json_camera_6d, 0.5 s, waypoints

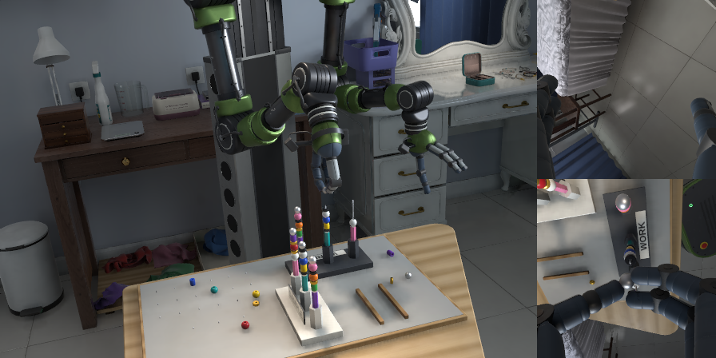R 126 28 1193, 8 93 36, -19 -34 92, 3, tips 0 -11 129, 12 13 131, -12 6 129. L 471 -2 1537, 45 86 -23, -34 40 85, 126, tips 0 75 145, 12 -74 147, -12 -74 147. Base. Camera 670, -9 -93 -37
{"right": {"position": [0.126, 0.028, 1.193], "rotation": [-0.978, 0.143, -0.152, -0.193, -0.340, 0.920], "gripper": 0.003, "thumb": [0.000, -0.011, 0.129], "index": [0.012, 0.013, 0.131], "middle": [-0.012, 0.006, 0.129]}, "left": {"position": [0.471, -0.002, 1.537], "rotation": [-0.827, 0.301, -0.474, -0.341, 0.402, 0.850], "gripper": 0.126, "thumb": [0.000, 0.075, 0.145], "index": [0.012, -0.074, 0.147], "middle": [-0.012, -0.074, 0.147]}, "base": [0.000, 0.000, 0.000]}

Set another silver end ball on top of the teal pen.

{"right": {"position": [0.133, 0.041, 1.205], "rotation": [-0.974, 0.152, -0.166, -0.209, -0.343, 0.916], "gripper": 0.000, "thumb": [0.000, -0.008, 0.127], "index": [0.012, 0.007, 0.128], "middle": [-0.012, 0.006, 0.129]}, "left": {"position": [0.470, -0.002, 1.536], "rotation": [-0.828, 0.297, -0.476, -0.343, 0.402, 0.849], "gripper": 0.126, "thumb": [0.000, 0.075, 0.145], "index": [0.012, -0.074, 0.147], "middle": [-0.012, -0.074, 0.147]}, "base": [0.000, 0.000, 0.001]}
